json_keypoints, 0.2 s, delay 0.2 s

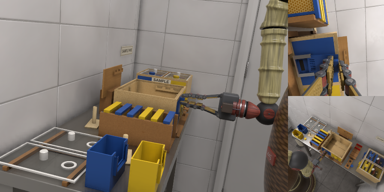R 418 -321 113, 99 -15 -1, 0 -8 100, 11. Base. Camera 444 682 349, 13 -96 -24, -98 -15 11
{"arm": {"points": [299.0, -302.9, 114.4, 417.7, -319.9, 97.5, 417.6, -322.3, 128.8]}, "base": [0.0, 0.0, 0.000]}

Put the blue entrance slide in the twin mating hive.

{"arm": {"points": [299.8, -296.2, 89.3, 418.1, -314.7, 73.0, 418.6, -314.7, 100.4]}}
